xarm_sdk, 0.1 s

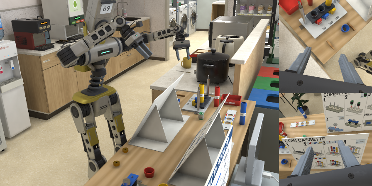R 515 -69 428, 62 31 -72, 44 -90 0, 53. L 312 522 246, 44 -32 -84, -59 -81 0, 61. Base. Camera 1480 -1144 804, -64 67 -37, 73 68 -4
right.set_servo_cartesian([515.3, -68.9, 427.5, -179.9, -43.9, 26.2])
right.set_gripper_position(408)
left.set_servo_cartesian([311.9, 521.8, 246.3, -180.0, -32.8, -36.4])
left.set_gripper_position(471)
base.move(0.0, 0.0, 0.0)

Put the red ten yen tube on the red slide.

right.set_servo_cartesian([516.0, -70.2, 427.7, -179.8, -43.9, 26.2])
left.set_servo_cartesian([312.5, 521.2, 246.1, -180.0, -32.7, -36.3])
base.move(35.6, -1.3, -6.1)
